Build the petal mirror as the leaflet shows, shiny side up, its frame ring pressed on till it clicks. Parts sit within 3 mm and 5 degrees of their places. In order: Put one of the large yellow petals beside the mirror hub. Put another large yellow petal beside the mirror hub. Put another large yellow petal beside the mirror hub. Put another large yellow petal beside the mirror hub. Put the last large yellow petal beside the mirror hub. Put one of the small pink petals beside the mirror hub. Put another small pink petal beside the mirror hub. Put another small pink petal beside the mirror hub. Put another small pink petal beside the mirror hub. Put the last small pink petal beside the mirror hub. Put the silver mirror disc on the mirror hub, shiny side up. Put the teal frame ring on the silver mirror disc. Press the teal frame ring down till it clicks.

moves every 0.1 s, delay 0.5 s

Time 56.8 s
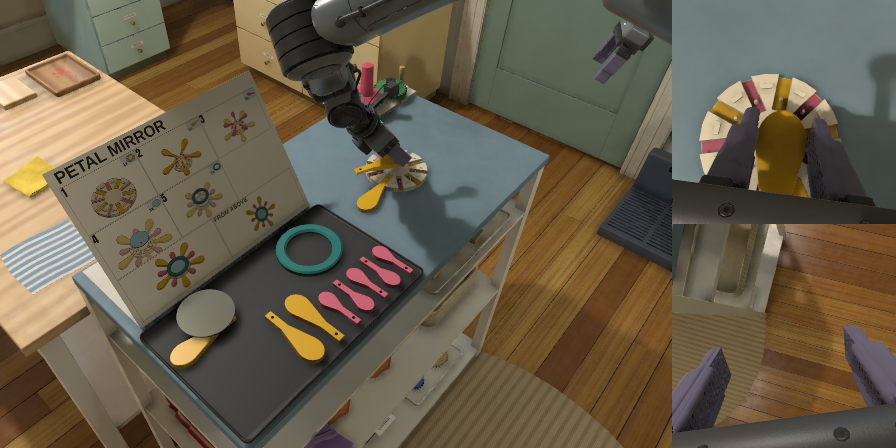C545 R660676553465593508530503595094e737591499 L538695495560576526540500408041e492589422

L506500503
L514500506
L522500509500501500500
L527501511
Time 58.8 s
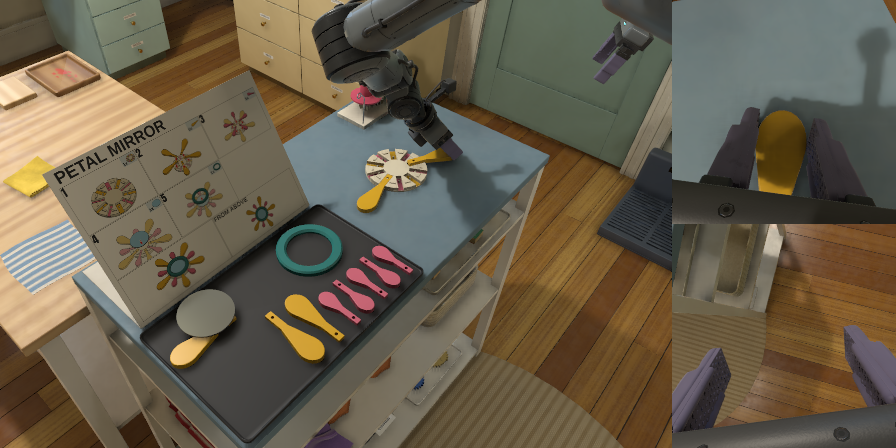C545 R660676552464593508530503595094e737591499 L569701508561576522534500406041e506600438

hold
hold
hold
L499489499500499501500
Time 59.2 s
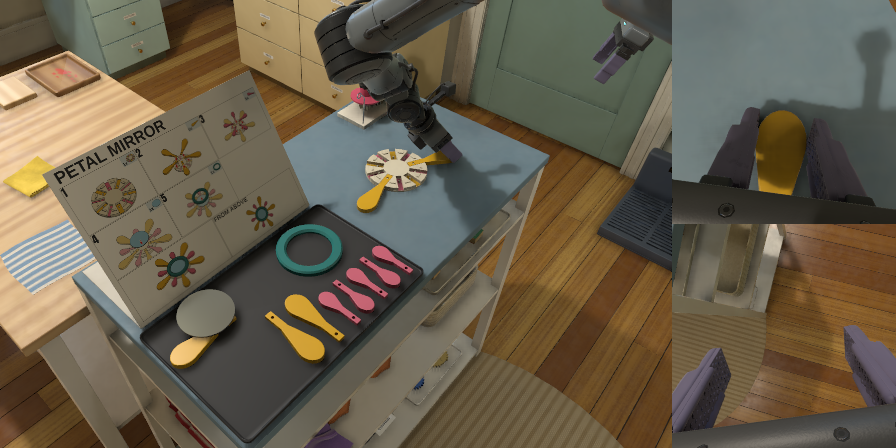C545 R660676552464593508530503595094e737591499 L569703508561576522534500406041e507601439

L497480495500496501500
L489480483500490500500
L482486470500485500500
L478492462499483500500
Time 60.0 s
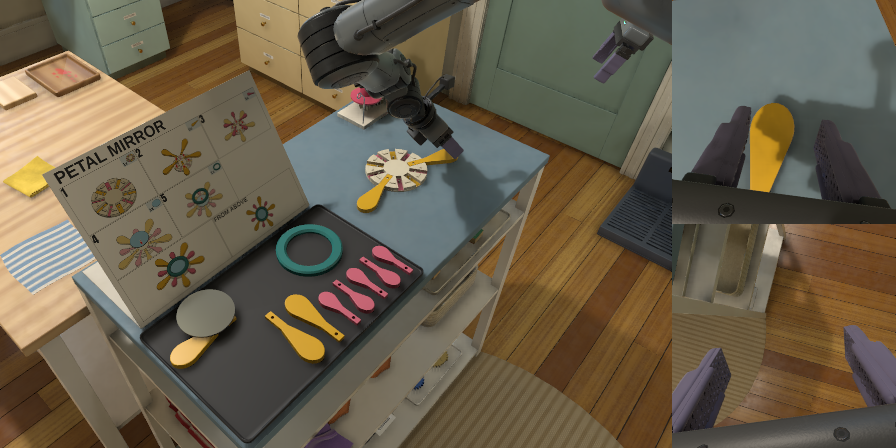C545 R660676553464593508530503595094e737591499 L566696503558576529544500410054e501598431

L476500459500482500500
L475501459500481500500
L475501459500481500500
L475500459500481500500
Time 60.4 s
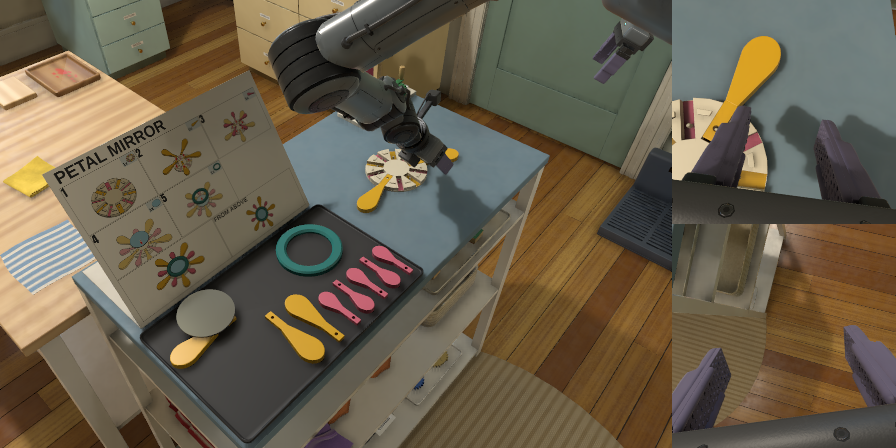C545 R660676552464593508530503595094e737591499 L555694486547577543568500426054e493593408

L475500459500482501500
L475501458500482501500
L475501458500481500500
L475500458499481500500
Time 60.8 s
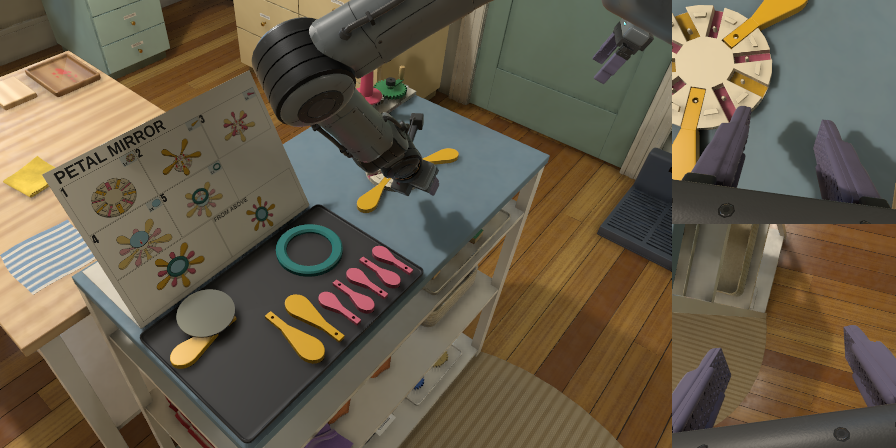C545 R660676552464593508530503595094e737591499 L544694468533577554586500448054e491585391

L475500458499481500500
L474501458500481500500
L475501457500482500500
L475500457500482501500
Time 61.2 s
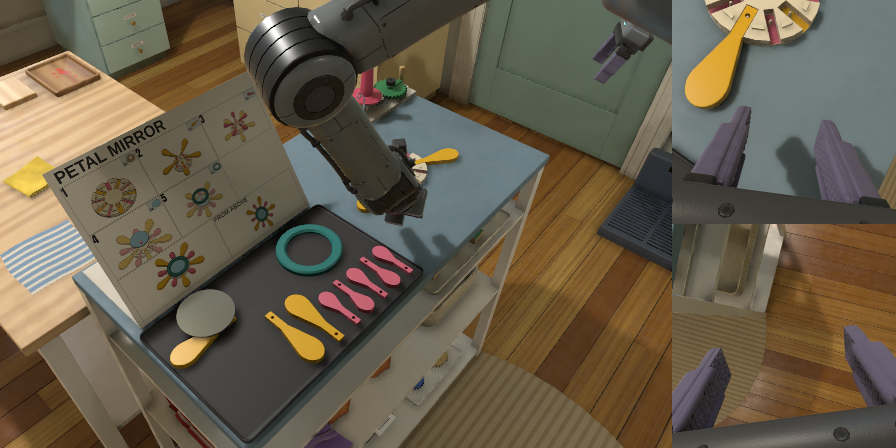C545 R660676552464593508530503595094e737591499 L533694449516578561597500475054e491577380

L474500457499481501500
L475501457499481500500
L475501457500481500500
L476501456500481500500
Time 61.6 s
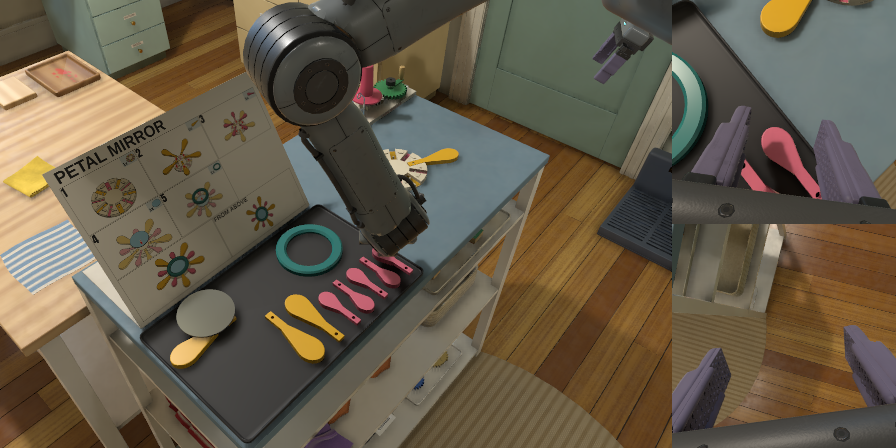C545 R660676552464593508530503595094e737591499 L521694430498578562600499503054e492573374

L476501456499482500500
L475500456499482500500
L475500457500481501500
L477501460500482501500e503504497
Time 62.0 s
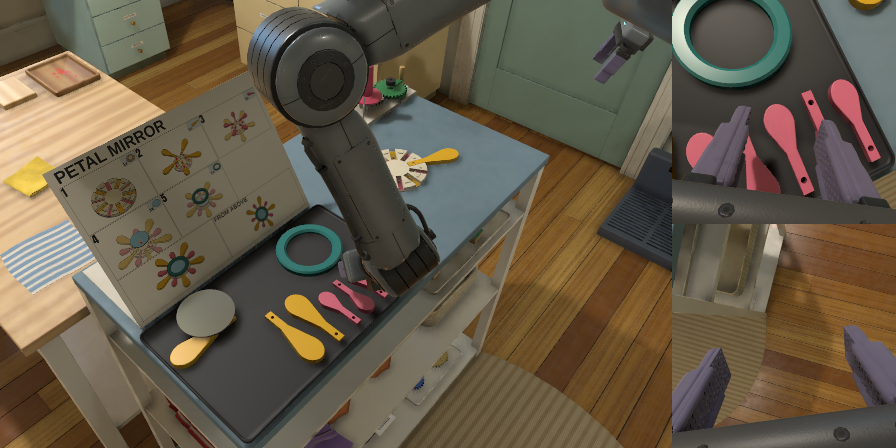C545 R660676552464593508530503595094e737591499 L510694411481579558595500531054e493571371

L481502464499485500500
L485502474499489500500
L491503483500493500500
L497502492500496500500
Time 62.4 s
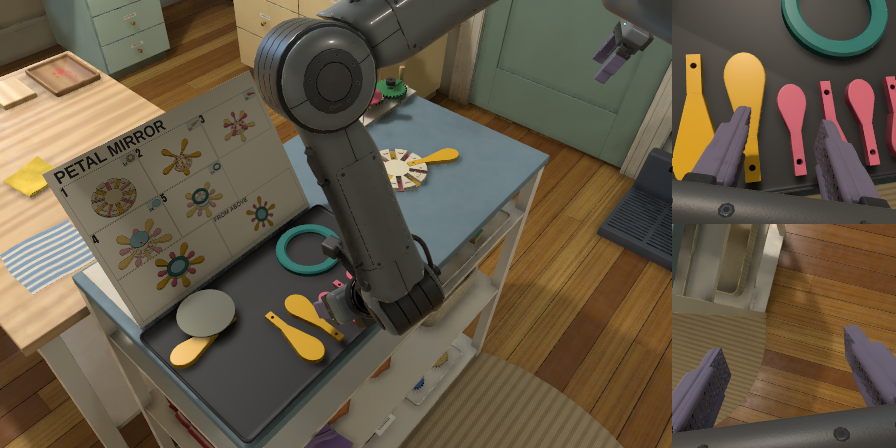C545 R660676552464593508530503595094e737591499 L499694391466579550582499557054e495571367

hold
hold
hold
L496504503
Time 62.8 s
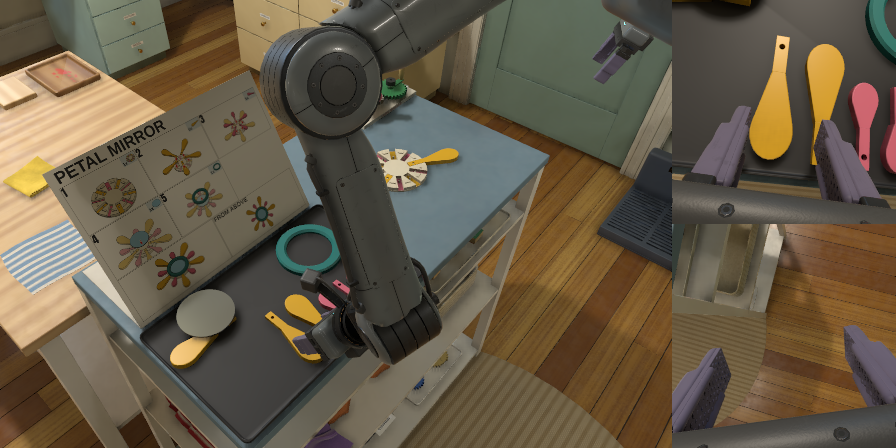C545 R660676552464593508530503595094e737591499 L491695378456580542569500572054e496573366

L493509506
L494513506
L497514503
L499513501
L499511501
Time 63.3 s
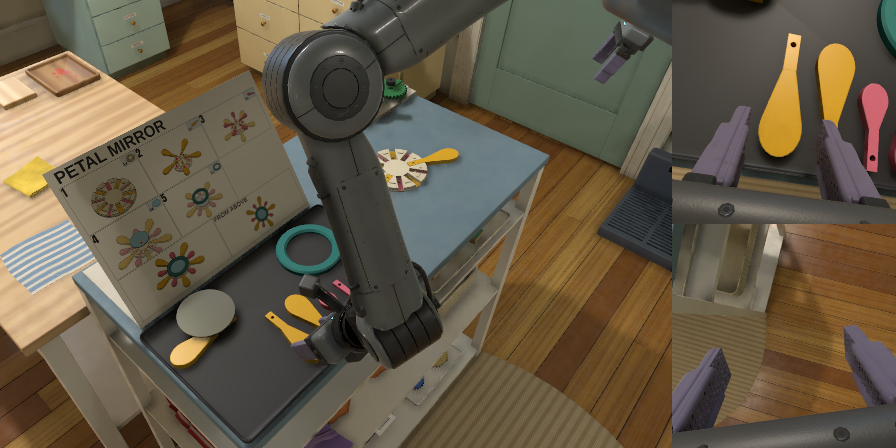C545 R660676552464593508530503595094e737591499 L490695376455580541567500574054e496573366

L500506500
L501502500
hold
L500500500500500500479
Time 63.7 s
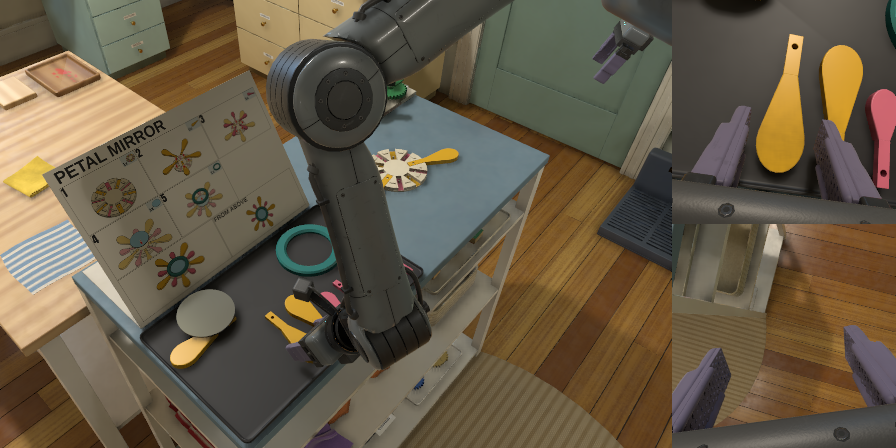C545 R660676552464593508530503595094e737591499 L488701378455580541567500574054e498576366

hold
hold
hold
hold
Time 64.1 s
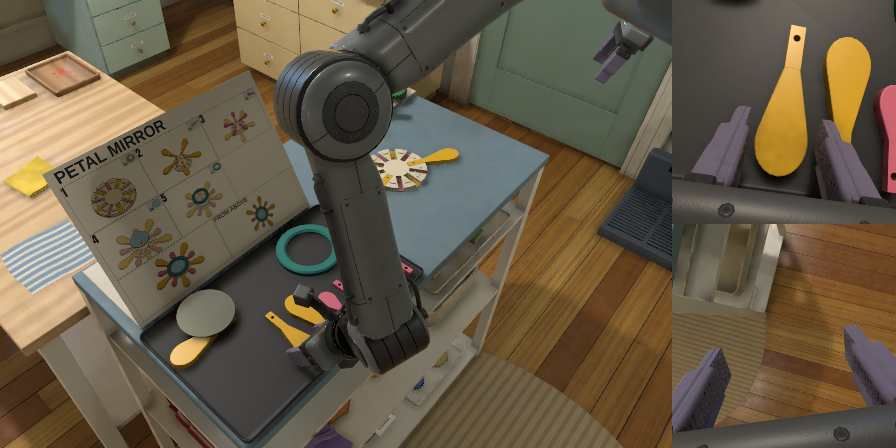C545 R660676552464593508530503595094e737591499 L488703379455580541567500574054e499579366

hold
hold
hold
L500489500
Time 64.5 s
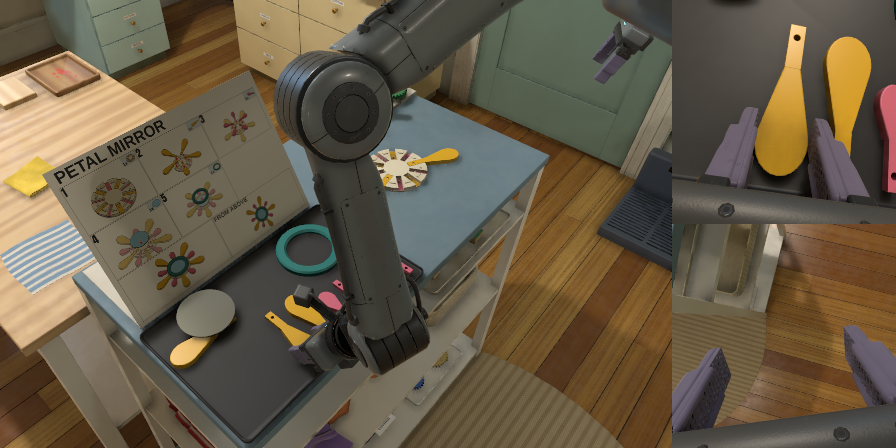C545 R660676552464593508530503595094e737591499 L488704379455580541567500574041e499579366

L502478503500501500500
L509476516
L519480530500501500500
L526487541500502500500
L528493544
L529497545501502500500
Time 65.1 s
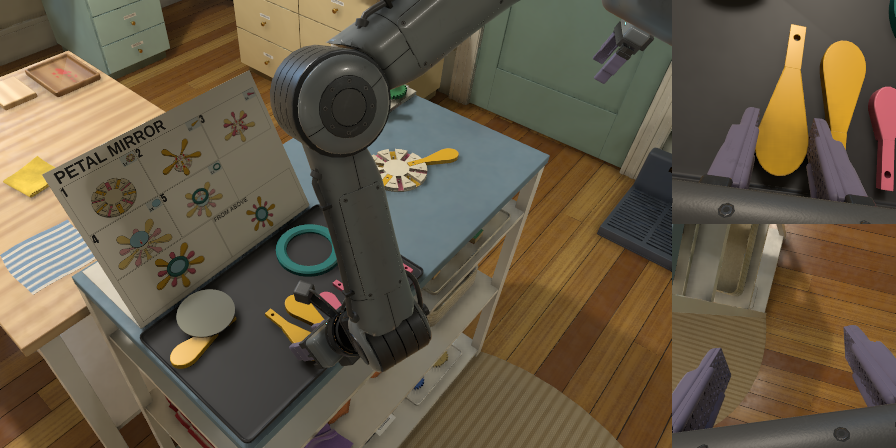C545 R661676553464593508530503595094e737591499 L488700379455580541567500574041e498577366

L530499545501502500500
L529500545500502500500
L529500546500502500500
L529500545500502500500
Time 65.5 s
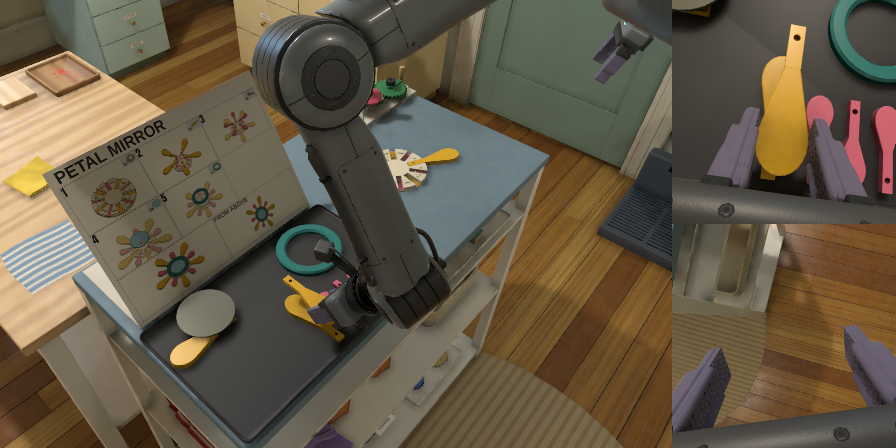C545 R660676552464593508530503595094e737591499 L497693393456580541569501572041e494571368

L529500545501502500500e509526510
L529500545501502499500
L529500545
L529500544500502500500
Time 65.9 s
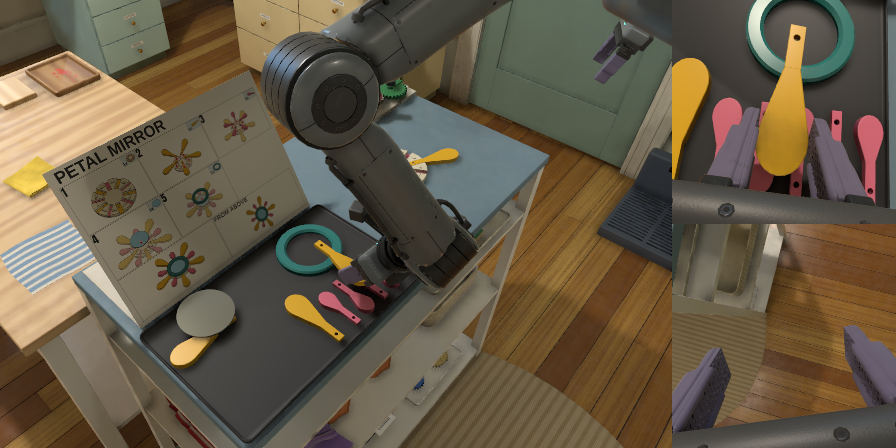C545 R660676552464593508530503595094e737591499 L510692412457580543571501570041e496577369

L530500544
L529500545500502500500
L529500545500502500500
L529501545
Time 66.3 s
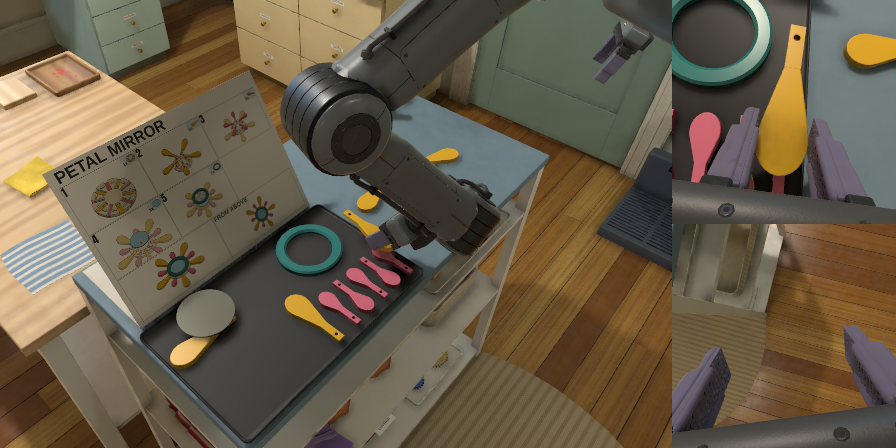C545 R660676553464593508530503595094e737591499 L523692433459580544573500568041e500588373

L529503544500501500500
L526506540500502500500e522525528
L522509534500502500500
L515511523
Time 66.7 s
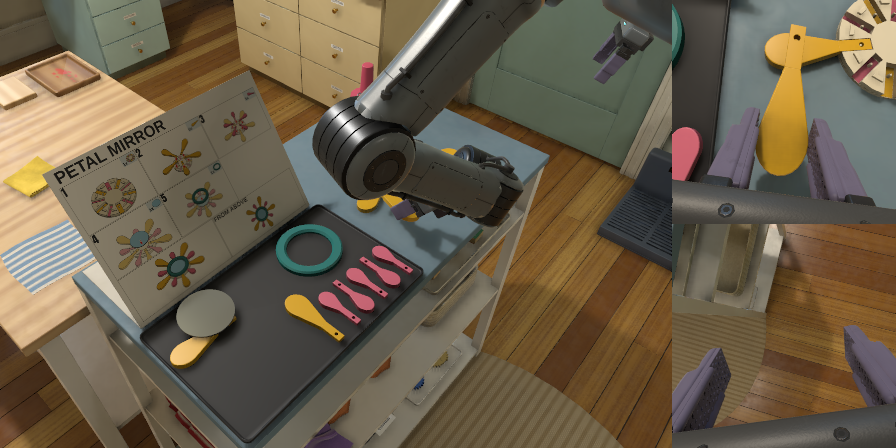C545 R660676552464593508530503595094e737591499 L535692450460580545575500566041e508602379

L508511512
L503506504
hold
hold
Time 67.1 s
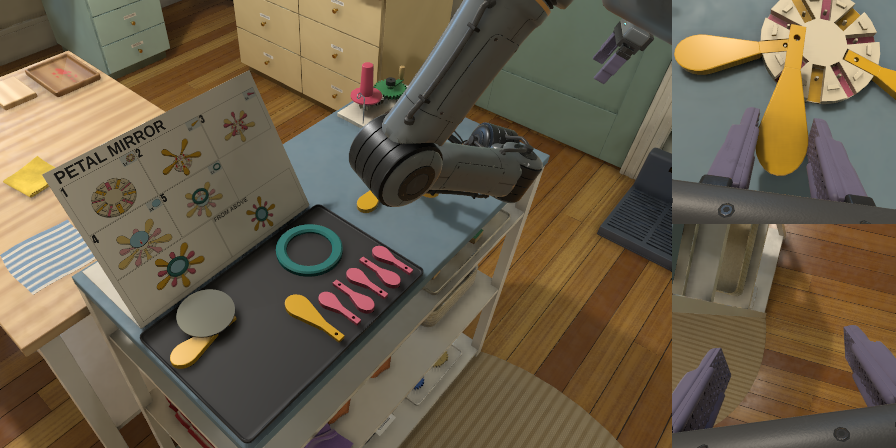C545 R661676553465593508530503595094e737591499 L548694471461580546576500565041e519615390

hold
L505503494500501500500
L510506488
L510508488
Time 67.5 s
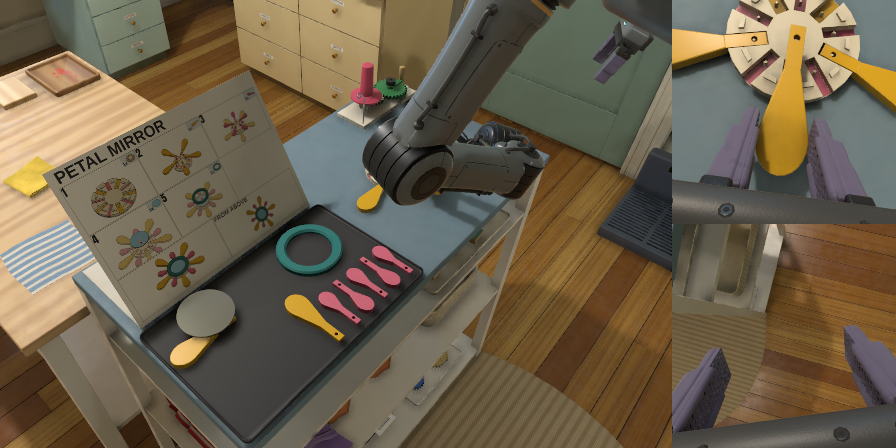C545 R660676552464593508530503595094e737591499 L552698476461580546577500564041e524619395

L506509493
L503508498
L501506500
L499504500
L499504499
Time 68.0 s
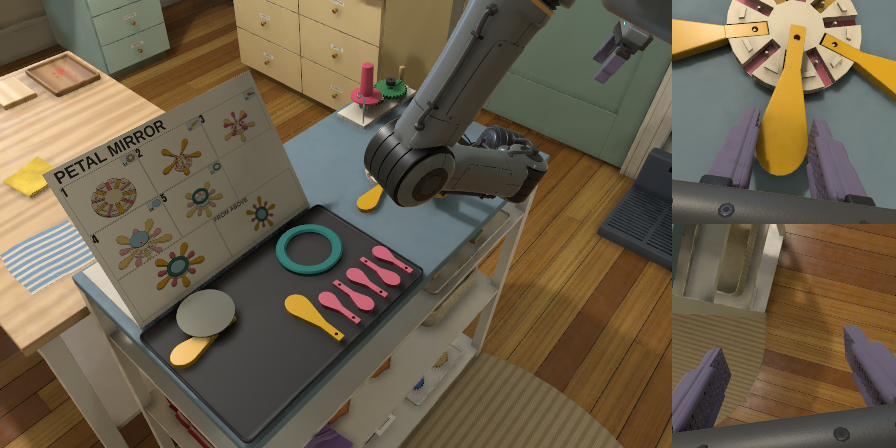C545 R660676552464593508530503595094e737591499 L554699473462580547577500563041e525620394

L499504499
L500504500500500500513
hold
hold
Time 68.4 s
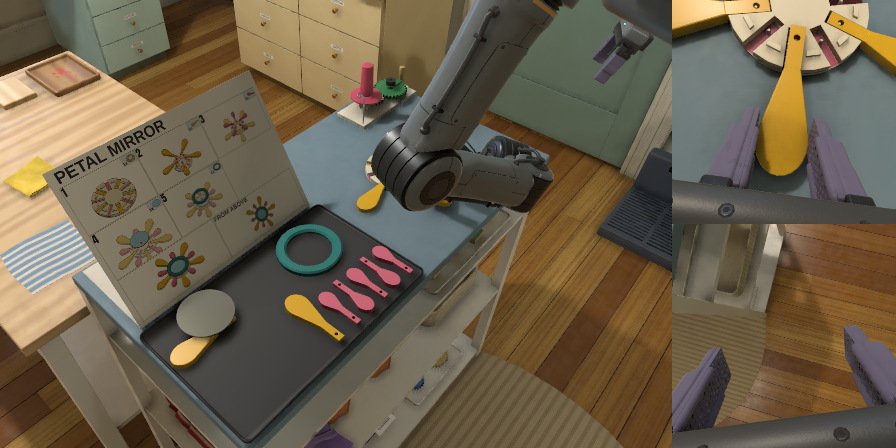C545 R660676552464593508530503595094e737591499 L556703471462580547577500564041e527621394

hold
hold
hold
hold
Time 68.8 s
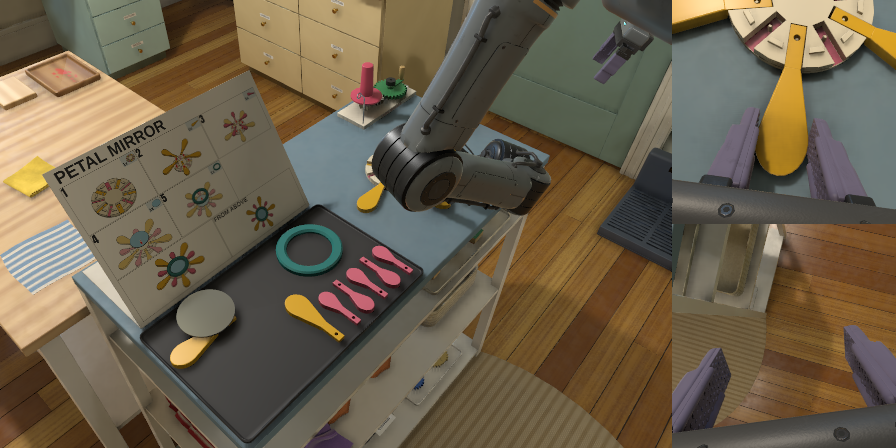C545 R660676552464593508530503595094e737591499 L555704471462580547577500563041e527621394

hold
L499489499500499500500
L495479495500497500500
L481479485500491500500
L466484474501486501500
L458490468501483501500e493489474
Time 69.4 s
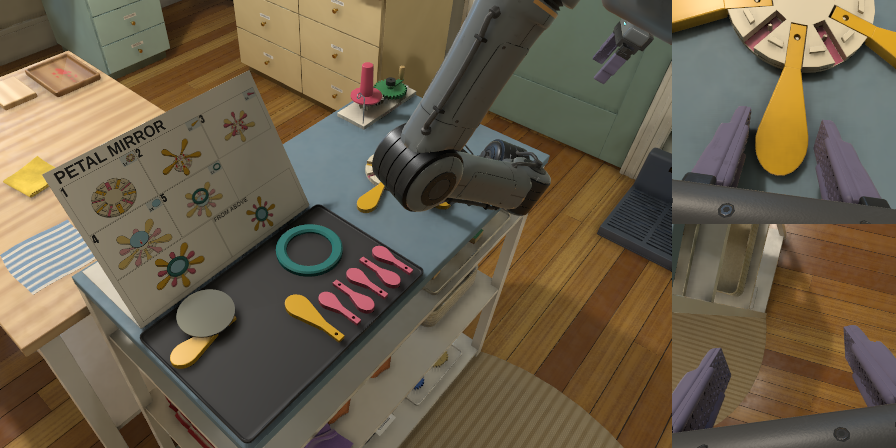C545 R660676552464593508530503595094e737591499 L555705471462580547577500563054e527621394

L456494465500482501500e501489464
L456498464500482501500e503487463
L455499464501482501500e496484472
L454499464501482501500
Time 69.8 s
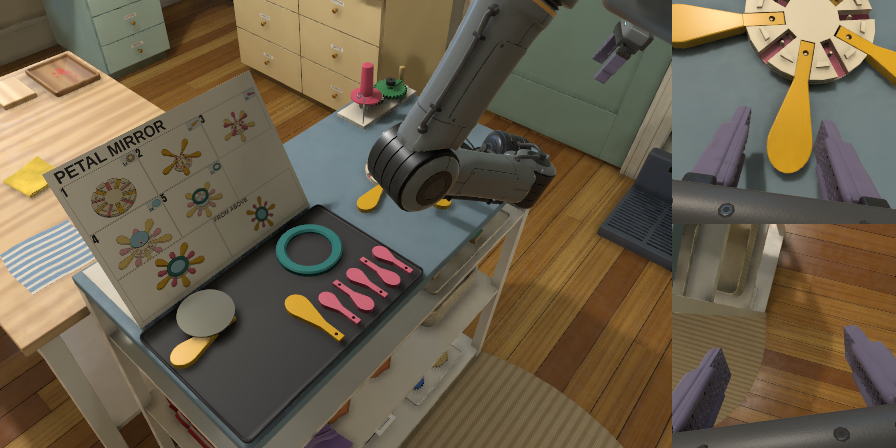C545 R661676553464593508530503595094e737591499 L552698468459580544573500569054e525619392

L455500465500482501500
L456500464500482501500
L456500464500482501500
L456500463500482501500
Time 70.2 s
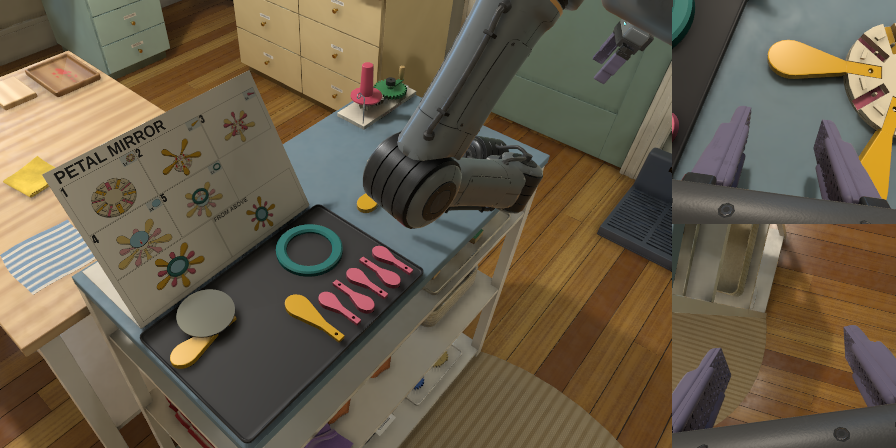C545 R661676552464593508530503595094e737591499 L533695453448579532552500585054e523614378

L457500464500482501500
L457500464500482501500
L457500464500482500500e503479476
L458499464500482500500e515487473
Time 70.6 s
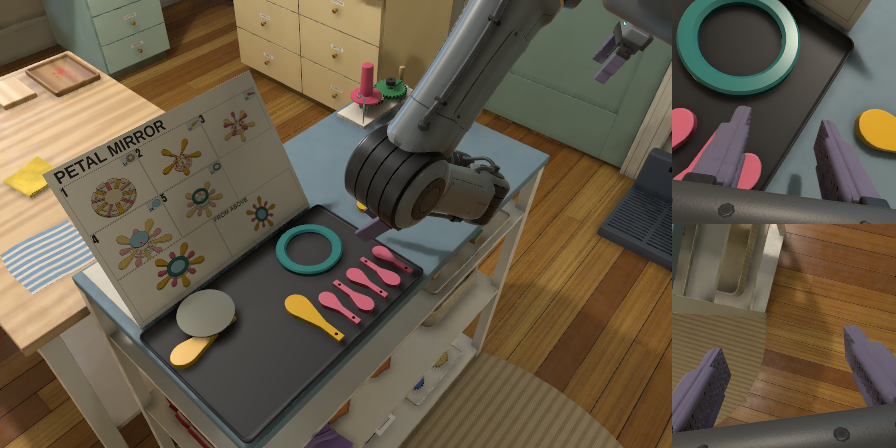C545 R660676553464593508530503595094e737591499 L513694438440578517527499596054e516604370

L459499464499482500500e524496474
L457499465500482501500
L456499464500482501500
L457499464500482501500
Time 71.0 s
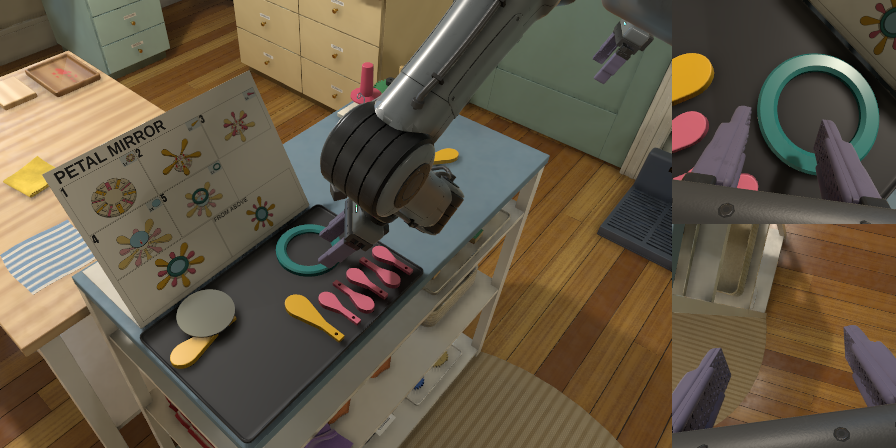C545 R660676552464593508530503595094e737591499 L493695421436577500499500600054e510593363

L458499464500482501500
L458499464499482501500
L459499465499482501500
L462500468500483500500
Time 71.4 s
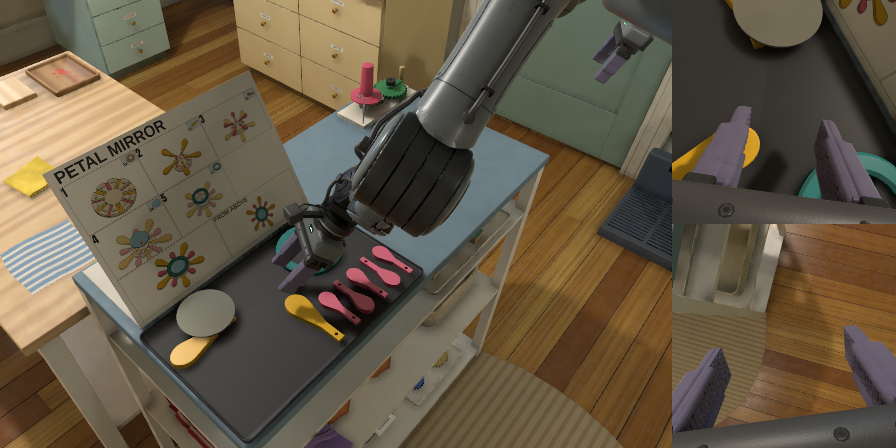C545 R660676553464593508530503595094e737591499 L474695406438577482472500596054e520590352

L467501472500486500500e499518520
L476502480499490501500
L485502488499493501500
L492500494
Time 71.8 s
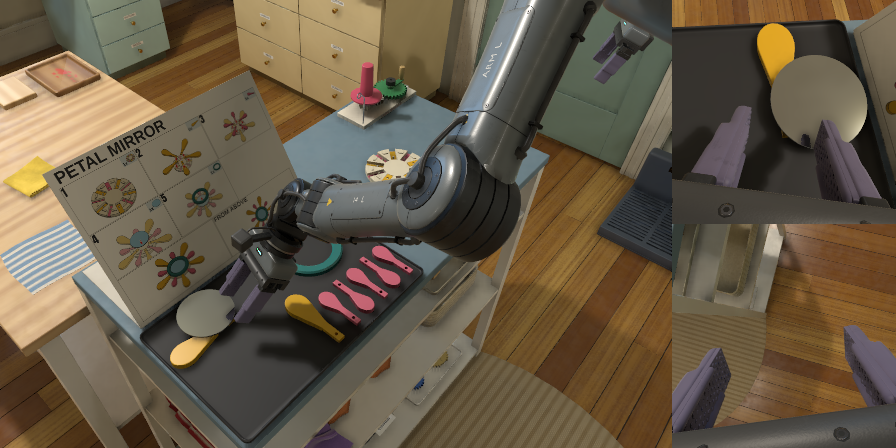C545 R660676552464593508530503595094e737591499 L457694391444576467449500586054e530598351

L497499499500499500500
L500500500
hold
L499501500
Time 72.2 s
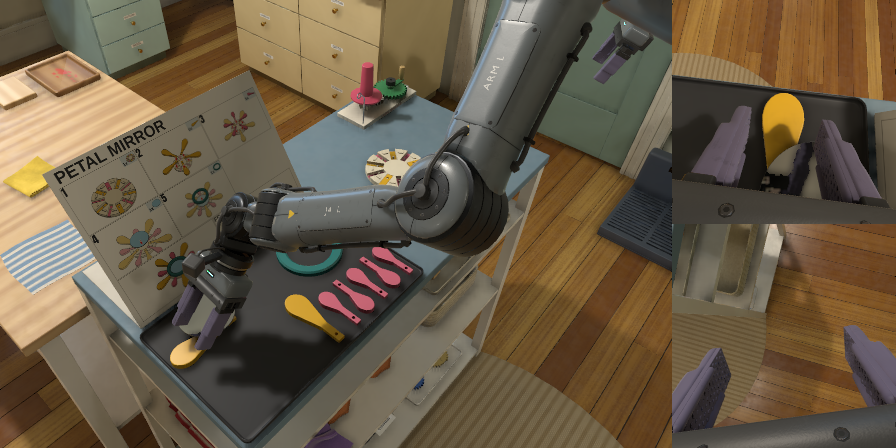C545 R660676552464593508530503595094e737591499 L442695377453576454430500572054e530606359

L497504497
L495508494
L495511495
L497513497500501501500
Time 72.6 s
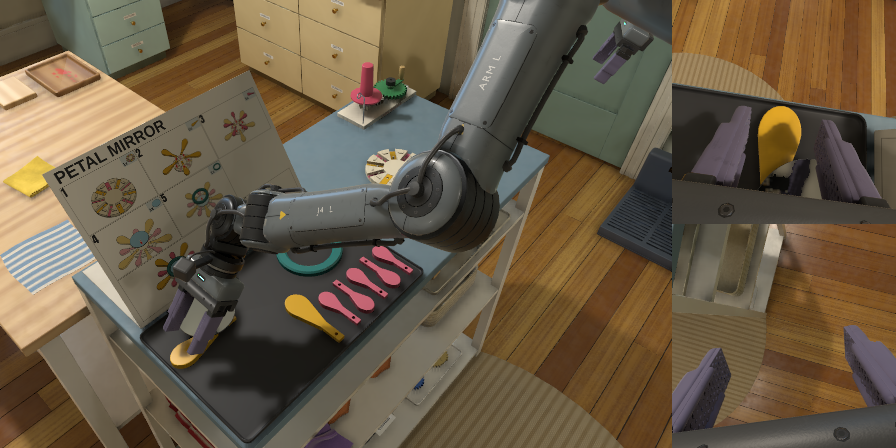C545 R660676552464593508530503595094e737591499 L439695375455575452427500568054e529606361

L499513499
L500511500
hold
L500501500
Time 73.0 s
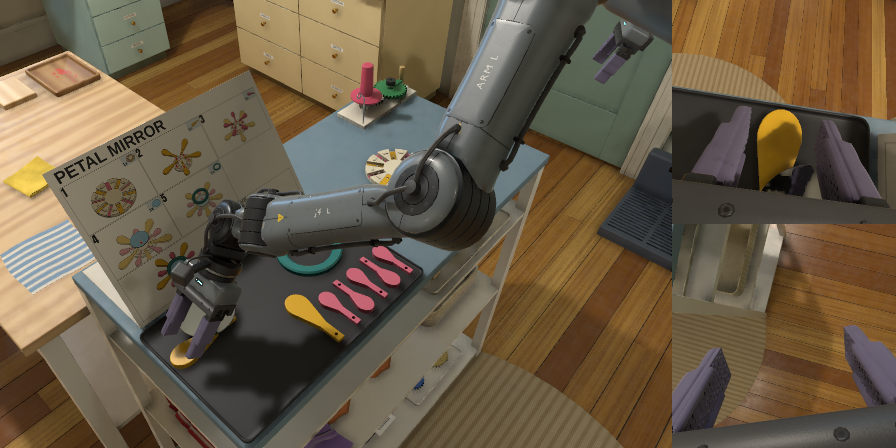C545 R660676552464593508530503595094e737591499 L438697374455575452427500568054e528607362

hold
L500500499500500500479
L500500500
hold
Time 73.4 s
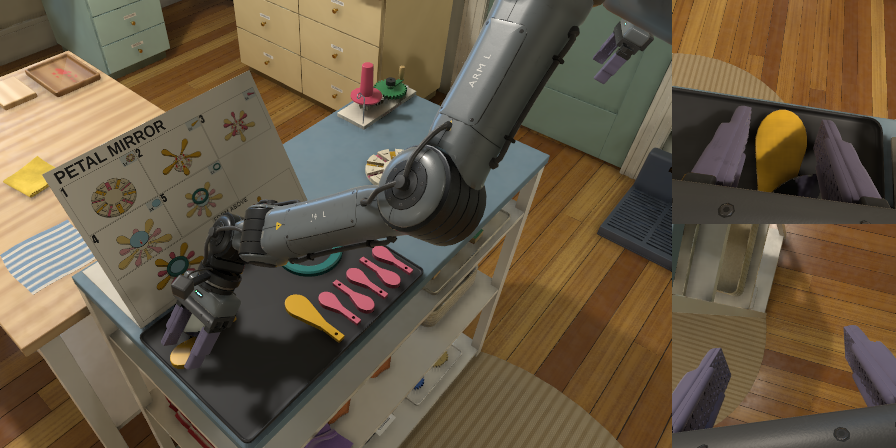C545 R660676552464593508530503595094e737591499 L437703373454575452428500569054e526608365

hold
hold
hold
hold
hold
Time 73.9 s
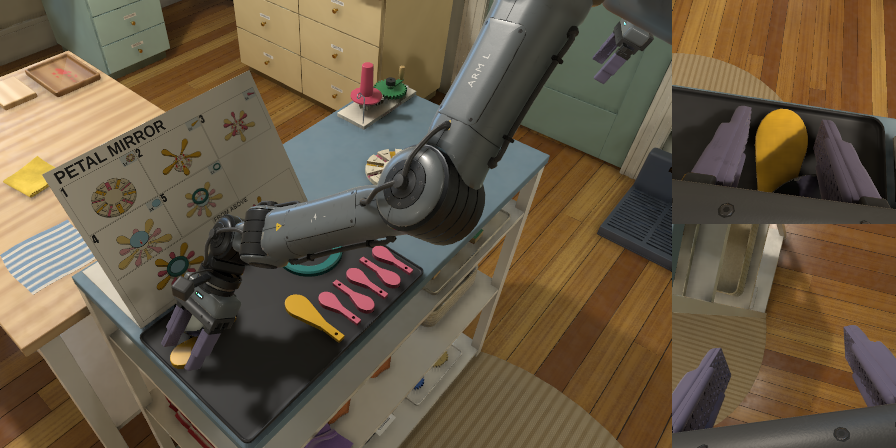C545 R660676552464593508530503595094e737591499 L437703373454575452428500569053e526608365

hold
L501499500
L505499498
L509500495
L511500493
L511500494
L511500495
L510499495
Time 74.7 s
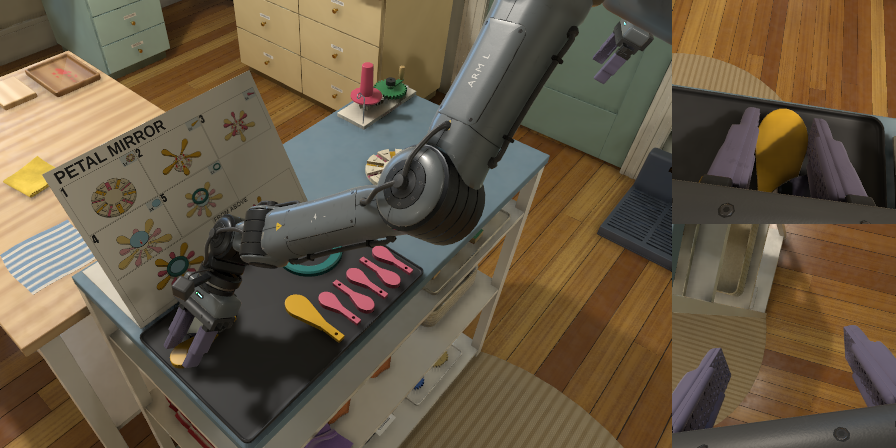C545 R660676552464593508530503595094e737591499 L437703373454575452428500569041e526608365

L506489497
L504480502500501499500
L510477516500505499500
L520481530500508500500
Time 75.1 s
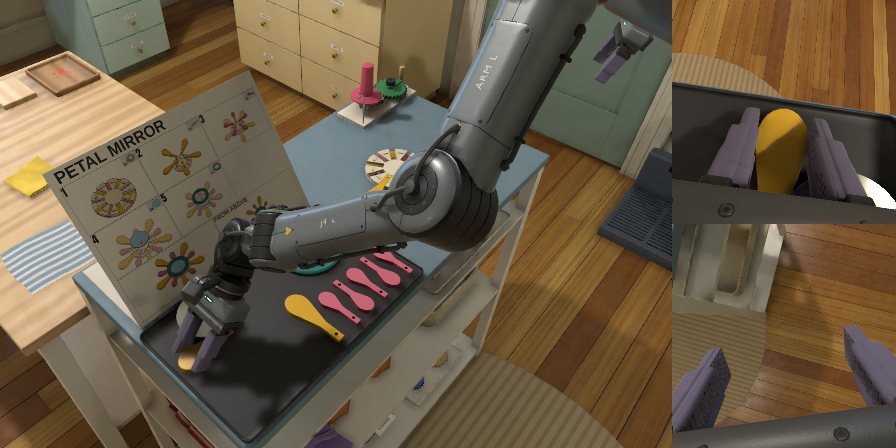C545 R660676552464593508530503595094e737591499 L441703370454575452428500569041e529607361

L527488539500510500500
L529494543500510500500
L529497545500510500500
L530499545500511500500
